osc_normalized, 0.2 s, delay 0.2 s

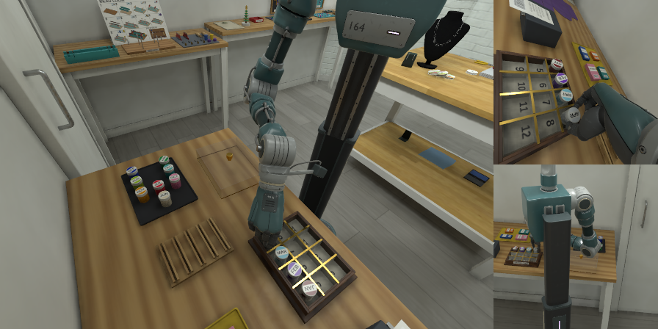R 447 -4 57, -1 0 -100, 92 40 -1, 17, tips 15 24 124, 15 67 125, 6 45 63, -10 43 56, -22 42 51. Base. Camera 735 96 586, -61 -38 -69, -56 83 4

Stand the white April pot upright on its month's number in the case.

[-0.002, 0.003, -0.003, 0.000, 0.000, 0.000, 0.96, 0.000, 0.000, 0.000, 0.000, 0.000, 0.000, 0.000, 0.000, 0.000, 0.000, 0.000, 0.000, 0.000, 0.000, 0.000, 0.000, 0.000, 0.000]
